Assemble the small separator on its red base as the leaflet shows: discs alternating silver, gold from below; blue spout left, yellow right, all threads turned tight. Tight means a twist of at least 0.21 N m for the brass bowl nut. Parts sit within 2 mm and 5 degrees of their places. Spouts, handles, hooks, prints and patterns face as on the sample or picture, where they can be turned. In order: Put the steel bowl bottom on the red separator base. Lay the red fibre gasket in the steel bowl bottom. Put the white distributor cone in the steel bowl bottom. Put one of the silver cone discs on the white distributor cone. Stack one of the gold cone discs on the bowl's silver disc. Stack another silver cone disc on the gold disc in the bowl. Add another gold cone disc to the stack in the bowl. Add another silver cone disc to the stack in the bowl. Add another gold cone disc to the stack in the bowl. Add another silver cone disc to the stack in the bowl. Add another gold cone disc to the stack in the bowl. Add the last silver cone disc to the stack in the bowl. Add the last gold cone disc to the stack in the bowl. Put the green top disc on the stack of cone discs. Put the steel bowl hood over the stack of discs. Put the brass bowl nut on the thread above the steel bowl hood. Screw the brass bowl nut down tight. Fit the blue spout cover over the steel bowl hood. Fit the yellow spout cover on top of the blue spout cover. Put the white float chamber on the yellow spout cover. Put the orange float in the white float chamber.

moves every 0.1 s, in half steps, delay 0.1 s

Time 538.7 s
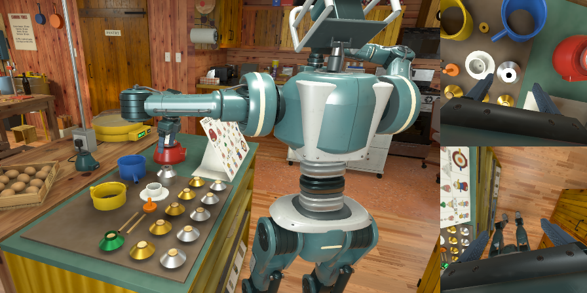C521 R598552534500600500599500514110e669510514 L448606503482598504528501596083e444542428

L596552454497500489500
L601550461495498487500
L602548468497500489500
L603546473497500489500
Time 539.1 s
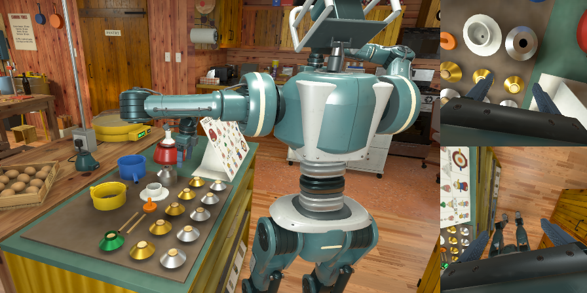C521 R598552534500600500599500514110e669510514 L468617494490599502527500596083e444543426

L604544478496500490500
L606544479497500492500e499504574
L603542482497500492500e502502585
L582532489498500493500
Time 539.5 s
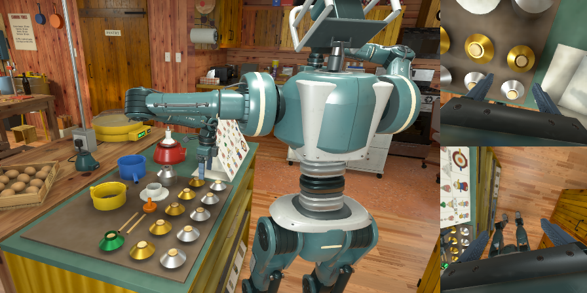C521 R598552534500600500599500514110e669509514 L490626490496600500528501596083e443544437

L556522493498500496500
L531510494
L510504498
hold
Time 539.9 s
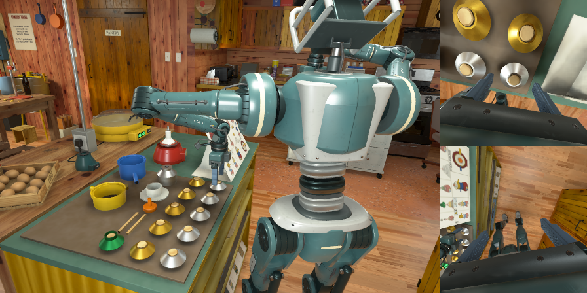C521 R598552534500600500599500514110e669510514 L501630488499600500528501596083e445545450

L499500501
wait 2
L501510501
L503522503
L503532503
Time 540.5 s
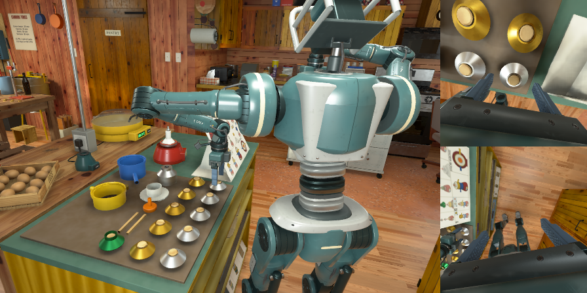C521 R598552534500600500599500514110e669510514 L501631489499600500528500596083e445545450

L501534501
L500528500
L501520499501500499500
L500510500
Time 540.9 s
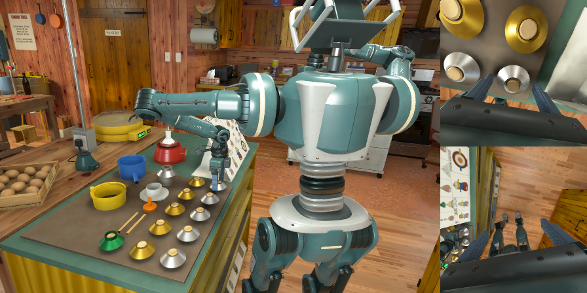C521 R598552534500600500599500514110e669510514 L501637489499600500528501596083e446547454

hold
hold
L500500500
L500500500500500500460
L500500500500500500460
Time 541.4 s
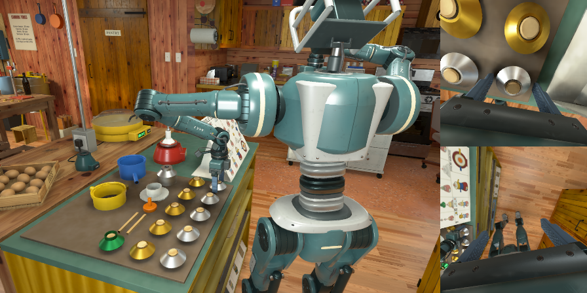C521 R598552534500600500599500514110e669510514 L501639489499600500528500596083e446548454

L500500500500500500460
L500500500500500500460
L500500500500500500490
L500500500500500500490
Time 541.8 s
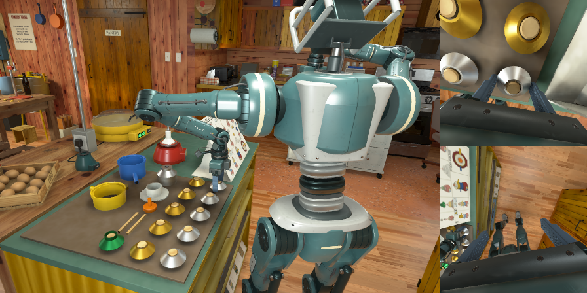C521 R598552534500600500599500514110e669510514 L501639489500600500528500596069e446548454

L500498500500500500490
L500484500
L500464500
L500438500
L500418500
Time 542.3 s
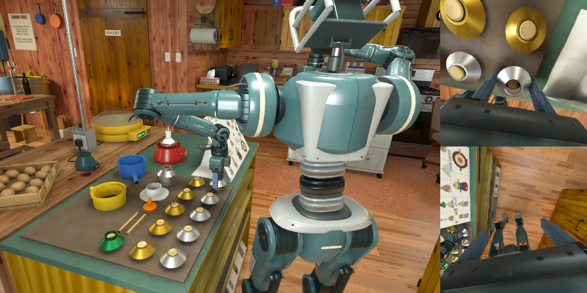C521 R598552534500600500599500514110e669510514 L501634489500600500528500596068e445547452

L500406500
L501404499
L500400500
L500400500
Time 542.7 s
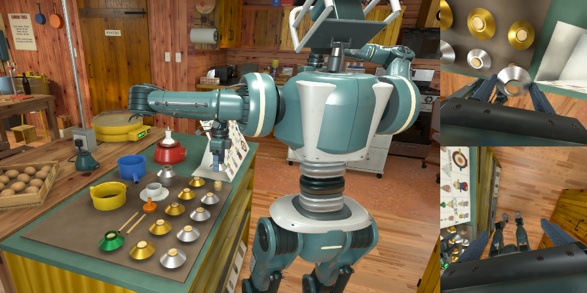C521 R598552534500600500599500514110e669510514 L501614489500600501527500596068e444542445

L501402501e500476489
L501408501e501472493
L500428500e501480499
L501452499
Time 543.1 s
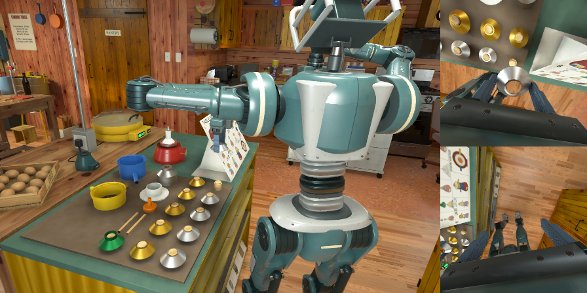C521 R598552534500600500599500514110e669509514 L501595489500600501527499596068e443538441

L500476500
hold
hold
hold
hold
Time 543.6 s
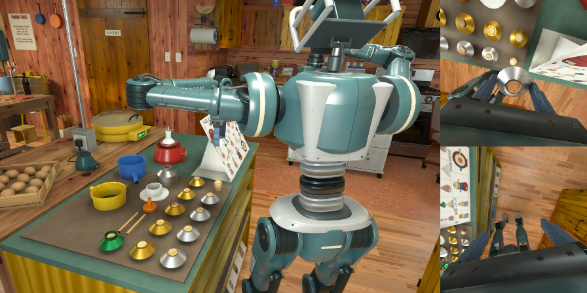C521 R598552534500600500599500514110e669510514 L501590489500600500527500596068e444536441

hold
L501502501
hold
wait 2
B502499502
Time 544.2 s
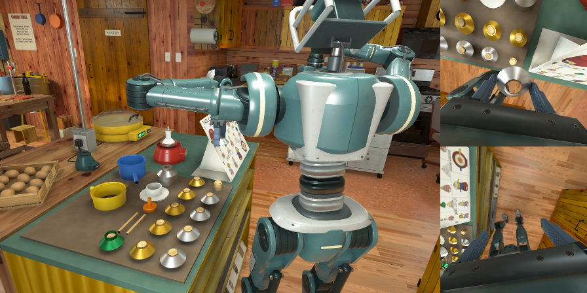C521 R598552534500600500599500514110e669510514 L501590490500600500527500596068e444536442

B507494509
B515488518
B523482528
B531477536
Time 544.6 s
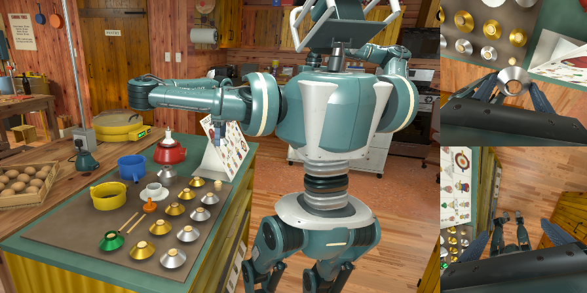C521 R597552539500600500598500518110e669510519 L502590491500600500524500597068e445536441

B538473544
B543470550
B546467554
B547466555
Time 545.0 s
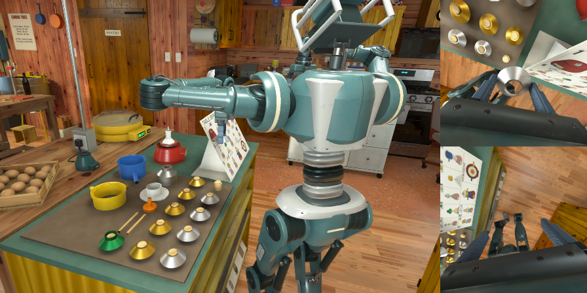C521 R592552558500600500595500530110e666510546 L503590498500600500511500599068e453536441

B548466556
B547466555
B544469551
B540471547
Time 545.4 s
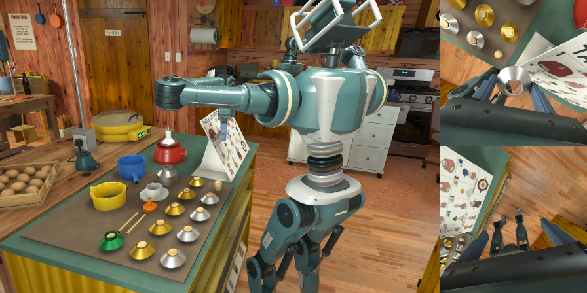C521 R582552581500600500589500545110e657510580 L504590507500600500495500600068e464536443

B534476540
B526480532
B519486523
B511492513
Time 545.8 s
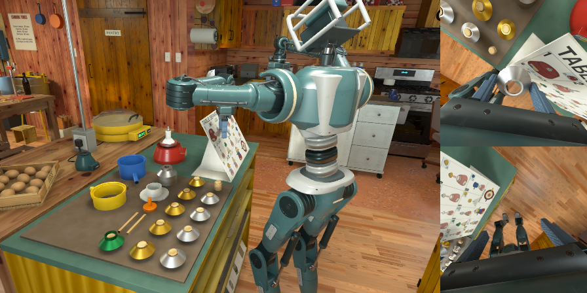C521 R573552595500600500584500555110e646510604 L504590513500600500484500599068e471536445

hold
hold
hold
hold
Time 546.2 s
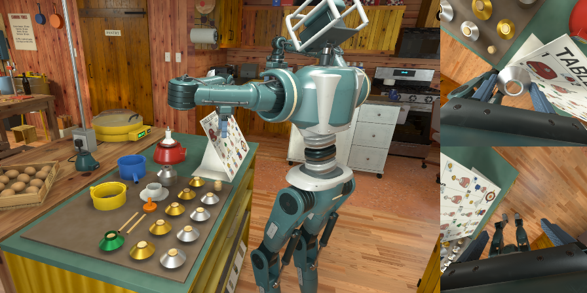C521 R571552596500600500583500556110e644510609 L504590514500600500483500598068e473536446

hold
hold
hold
L500480500
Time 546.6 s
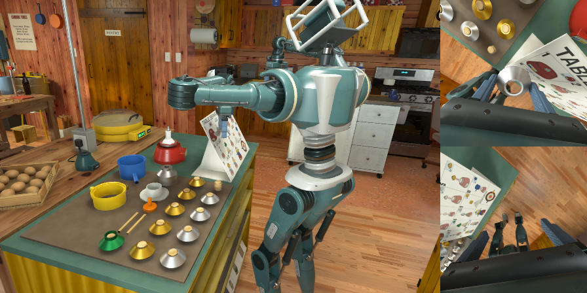C521 R572552596500600500583500556110e644510609 L504590514500600500483500598068e473536446

L499458501
L490430504
L480410509
L459408517500506500500
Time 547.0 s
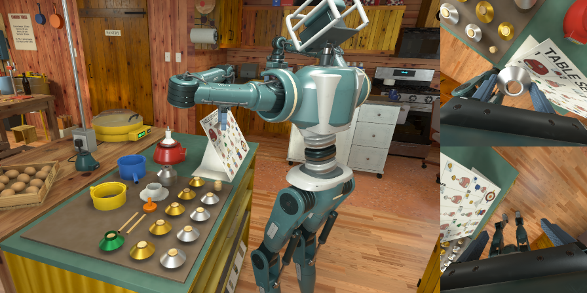C521 R572552597500600500583500556110e644510609 L502580515500600500483500598068e473535446

L440424526500510500500
L419460533500514500500
L406494541500516500500
L402520545499516501500
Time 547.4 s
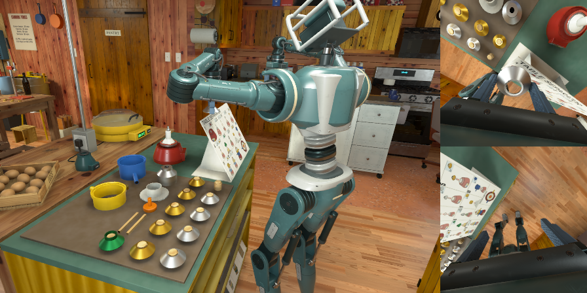C521 R572552597500600500583500556110e644510609 L489567520500600500490500600068e472531449

L404530549500516503500e492496528
L408534556501516501500e492488537
L411534562501516501500e490492548
L418534569500516503500e489496561
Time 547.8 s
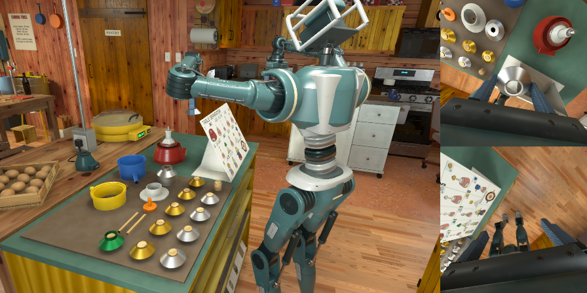C521 R572552596500600500583500556110e644510609 L469573530501600499502501600068e470530455

L426534575500516503500e491496574
L431534581501516501500e494498582
L434536584501516501500e498500586
L437542584501516501500e504502589
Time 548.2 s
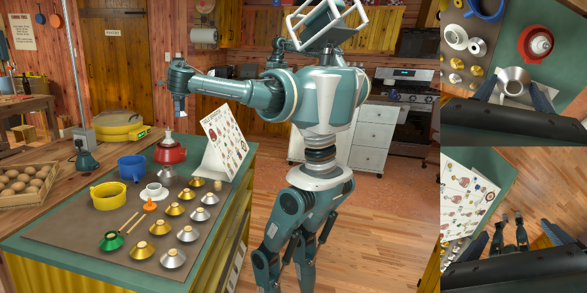C521 R572552597500600500583500556110e644510609 L454579545501600499513501599068e468529470

L438550579500518503500e508514593
L441560574500516503500e512524594
L448568564501512501500
L459562546
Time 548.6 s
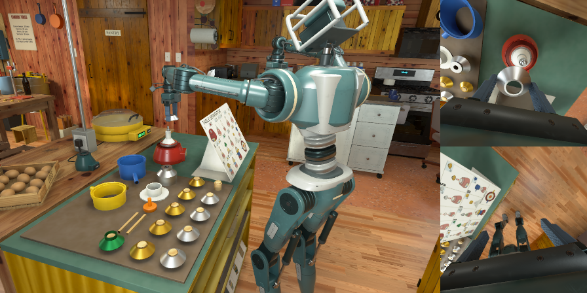C521 R572552597500600500583500556110e644510609 L441590561500600499525501597068e469532489

L472546526502504504500
L486526512
hold
L499502501500500500500
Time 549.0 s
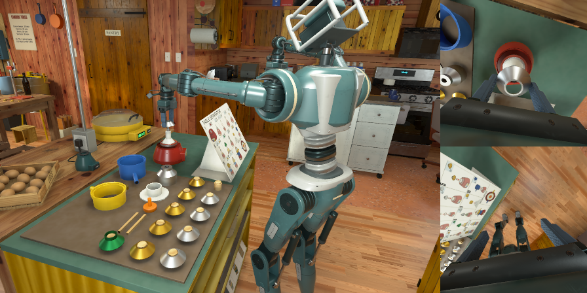C521 R572552597500600500583500556110e644510609 L436598565499600499527501596068e471537499

hold
hold
hold
L501520499
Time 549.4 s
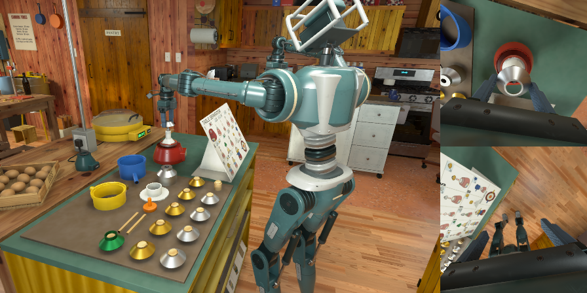C521 R572552597500600500583500556110e644510609 L436598566499600499527501596068e471537499

L501542499
L500556500
L499556501
L500548500
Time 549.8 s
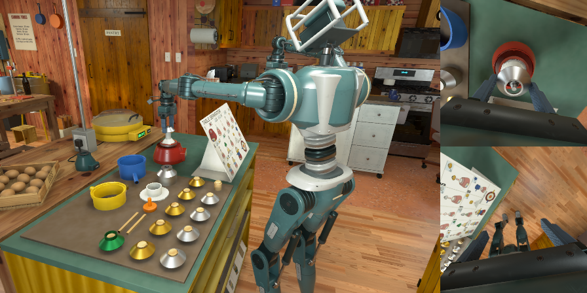C521 R571552597500600500583500556110e644510609 L436606566499600499527501596068e471540500

L500536500
L500538500
L500542500
L500536500
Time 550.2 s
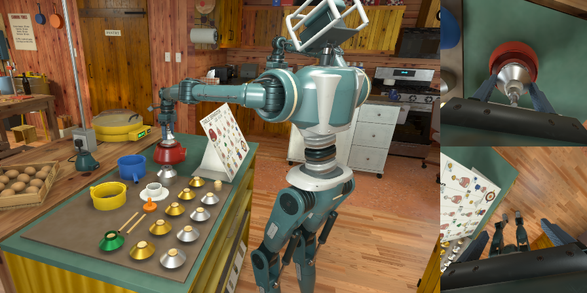C521 R572552596500600500583500556110e644510609 L436615565499600499527501596068e472544501

L500522500
L500510500
hold
hold
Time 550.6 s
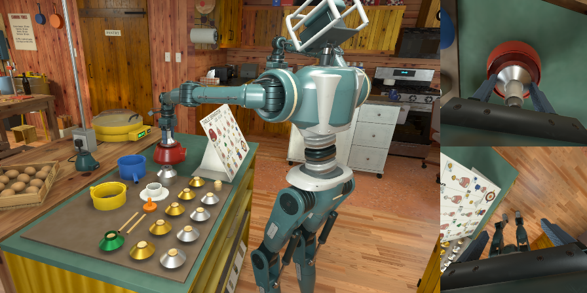C521 R572552597500600500583500556110e644510609 L436619565499600499527501596068e472547502

hold
hold
hold
L500498500
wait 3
L500500500500500500513
hold
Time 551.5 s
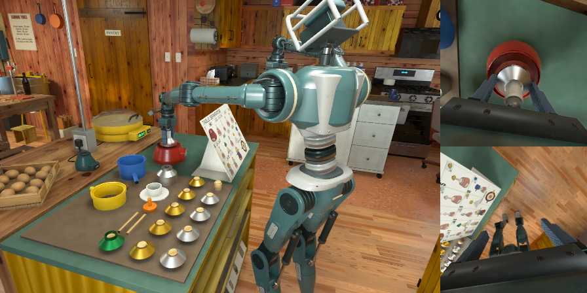C521 R572552597500600500583500556110e644510609 L436619566499600499527501596068e472547502

hold
hold
L500488500
L500468500
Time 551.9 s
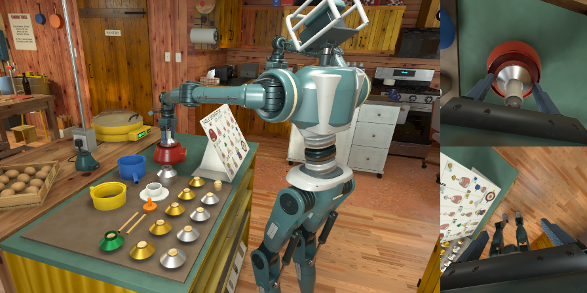C521 R572552597500600500583500556110e644510609 L436619565499600499527501596081e472547502

L500438497
L500412492
L497396480
L493396463
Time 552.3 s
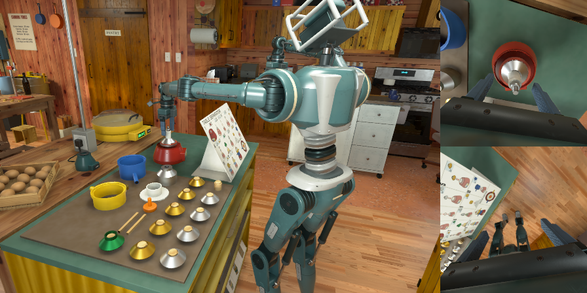C521 R572552597500600500583500556110e644510609 L436605564499600499527501596081e471541499

L489414439
L485444414
L482482397
L480516393e490502403
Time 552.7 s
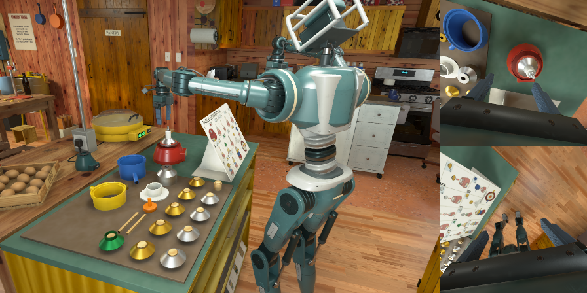C521 R572552597500600500583500556110e644510609 L434589550499600500527501596081e468534486

L486540396
L499552400
L517558403
L536560410
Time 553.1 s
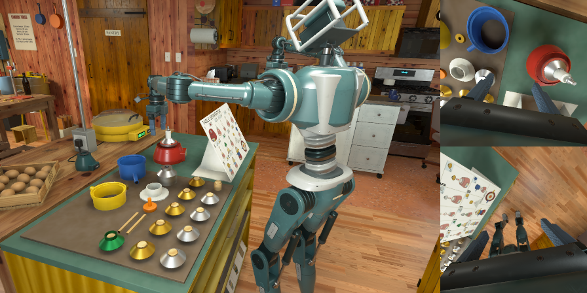C521 R572552597500600500583500556110e644510609 L433597529499600499527501596081e468536465

L552560417
L562560426
L572558433
L579558440
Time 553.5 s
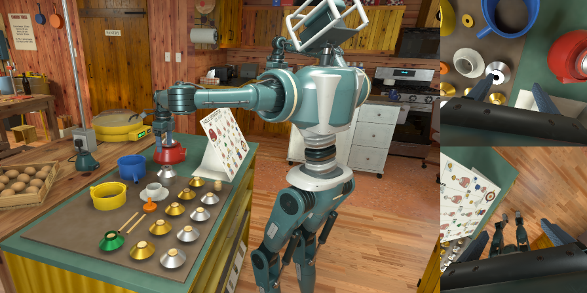C521 R572552597500600500583500556110e644510609 L444610512499600499527501596081e472541446

L585554446
L589554450
L589552455
L589552458
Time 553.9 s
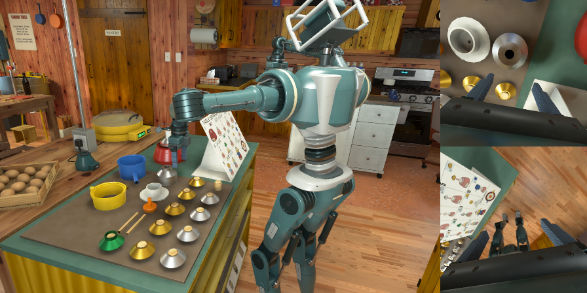C521 R572552596500600500583500556110e644510609 L462621501499600499527501596081e479543433

L583544465
L564532476
L538520486
L517510494
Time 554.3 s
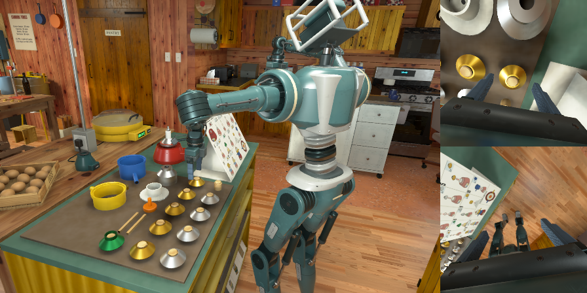C521 R572552596500600500583500556110e644510609 L478630495499600500527501596081e482543428

hold
hold
hold
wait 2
L500510500
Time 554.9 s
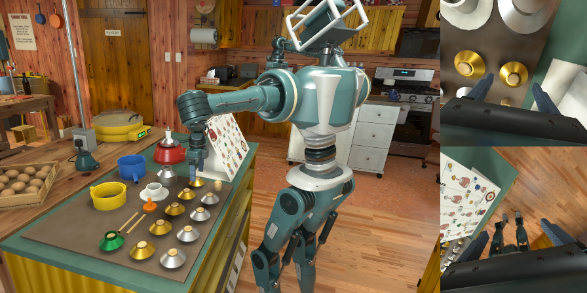C521 R572552597500600500583500556110e644510609 L479630495499600500527501596081e483543427

L499522499
L499532499
L499534501
L500528500
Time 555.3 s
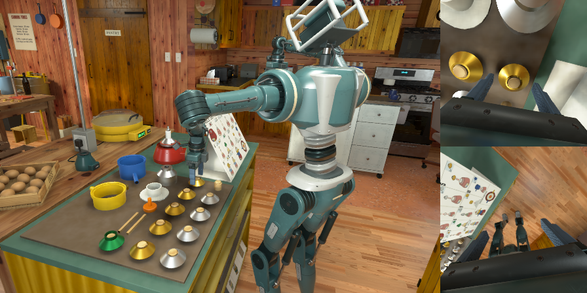C521 R572552597500600500583500556110e644510609 L479635495499600499527501596081e481543429

L501520501
L500510500
hold
hold
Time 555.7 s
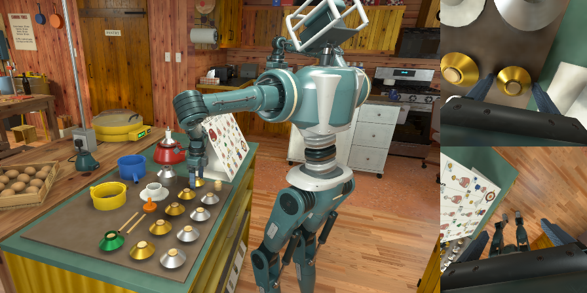C521 R572552597500600500583500556110e644510609 L479639495499600500527501596081e480544431

hold
L500500500500502500460
L500500500500502500460
L500500500500500500460
L500500500500500500460
L500500500500500500490
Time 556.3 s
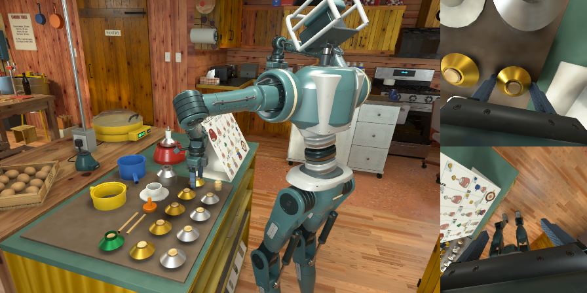C521 R572552597500600500583500556110e644510609 L479639495499600500528501596070e480544431

L500500500500500500490
L500488500500500500490
L500470500
L499440501
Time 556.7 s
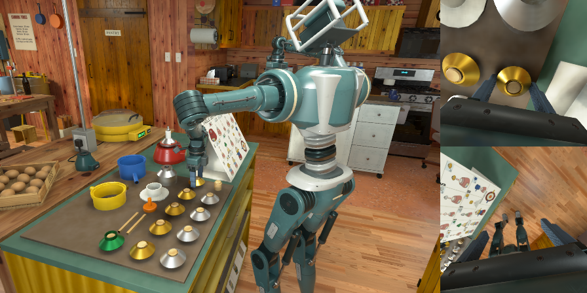C521 R571552597500600500583500556110e644510609 L478637495499600499528501596069e480544431

Re500498500 L499412501e527500463
L497394503
L496388507
L490388510499500499500
